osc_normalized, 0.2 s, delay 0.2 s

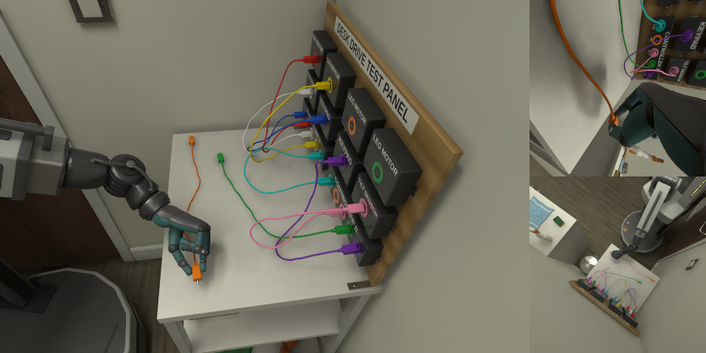R 592 98 51, 26 -74 -62, 92 39 -8, 0, tips 15 35 122, 16 62 122, 7 32 72, -8 29 66, -17 30 57. Base. Camera 758 -191 644, -7 69 -72, 99 13 2

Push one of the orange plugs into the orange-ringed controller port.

[0.065, 0.096, 0.132, -0.073, 0.069, 0.191, 0.99, 0.000, 0.000, 0.000, 0.000, 0.000, 0.000, 0.000, 0.000, 0.000, 0.000, 0.000, 0.000, 0.000, 0.000, 0.000, 0.000, 0.000, 0.000]
